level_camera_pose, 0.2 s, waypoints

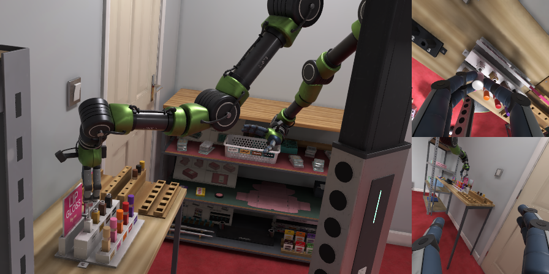R 270 592 1849, -77 -1 -63, -57 -43 70, 126, tips 0 -75 146, 12 74 147, -12 74 147. L -254 544 1092, 2 100 -5, -42 6 91, 7, tips 0 12 144, 12 -13 146, -12 -12 146. Base. Camera 705, 3 31 95, 100 -10 0
R567648712423499437443457570126t500500500i500500500m500500500 L437636523502600495458506591007t500500500i500500500m500500500 B500500500

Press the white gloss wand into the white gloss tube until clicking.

R567648712423498437443457570126 L437643523502600494458506591000t500481491i500519491m500518492
